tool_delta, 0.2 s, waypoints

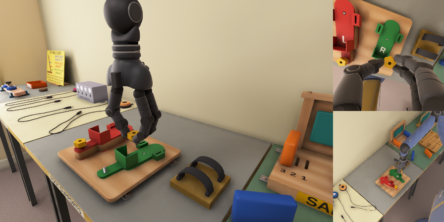R -84 205 421, 1 100 1, 90 -1 -44, 22, tips 0 -23 176, 15 23 178, -15 21 178. Camera 1112, 0 34 94, 100 0 0

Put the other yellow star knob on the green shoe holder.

R463466508501500478485t500511496i500491497m500490497
